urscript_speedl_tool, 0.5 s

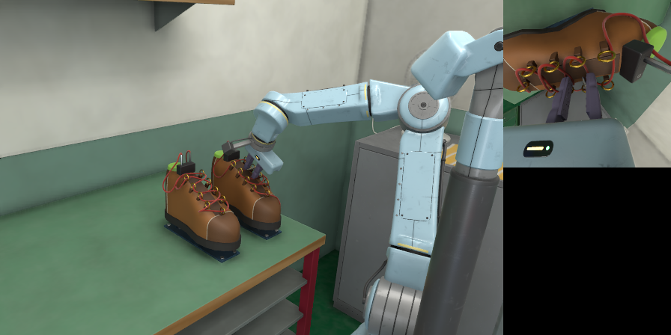R 13 402 1063, -28 87 40, -63 -48 61, 23. Base. Camera 563, 2 36 93, 100 -5 0

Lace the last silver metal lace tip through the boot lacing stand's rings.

speedl(in_tool([-0.001, 0.000, -0.001, 0.00, 0.00, 0.00]), a=5)
rq_move(254)
set_base([0.000, 0.000, 0.000])
